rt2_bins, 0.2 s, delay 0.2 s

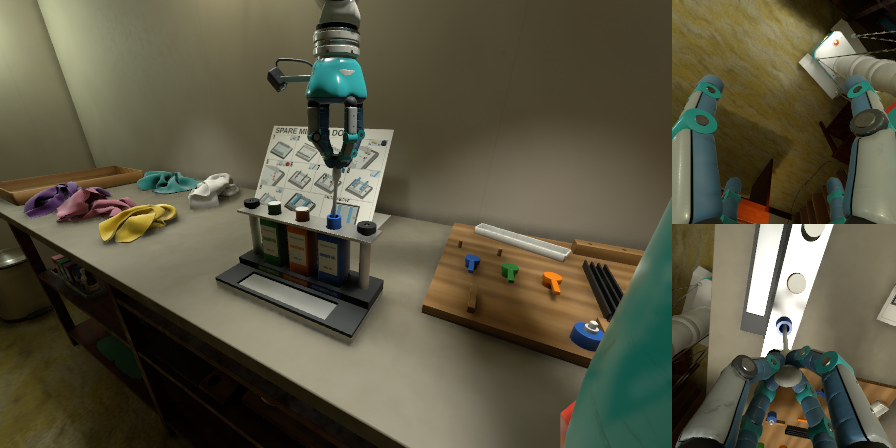R 421 -353 1046, 0 0 -100, -26 -97 0, 9, tips 0 -8 124, 12 0 122, 0 14 124, -9 0 124. L 346 301 1221, 0 0 -100, 0 -100 0, 126, tips 0 73 123, 73 0 123, 0 -73 123, -73 0 123. Base. Head -46 23. Camera 141 -66 1112, 64 -66 -39, -72 -70 0

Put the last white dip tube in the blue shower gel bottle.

0 128 129 109 128 128 128 255 128 128 128 128 128 128 128 128 128 128 128 128 128 128 128 128 128 128 0 128 128 128 128 128 128 128 128 128 128 128 128 128 128 128 128 128
